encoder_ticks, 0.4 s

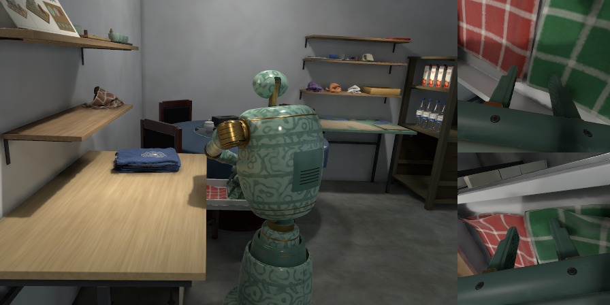R joints 50 35 -58 85 76 -62 -92, 568 -148 654, 29 42 -86, -48 -71 -51, 44. L joints 78 -14 -117 77 95 -116 108, 403 -32 651, 29 41 -86, -48 -72 -50, 44. Torso joints 219. Base. Camera -1012 1104 1397, 77 -59 -26, -60 -80 5
2618,2450,1391,3019,2907,1343,996,44,2934,1892,722,2922,3131,730,3275,44,219,0,0,2048

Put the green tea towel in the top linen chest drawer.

2613,2444,1390,3003,2903,1355,983,44,2923,1890,720,2907,3115,740,3264,44,219,0,0,2048
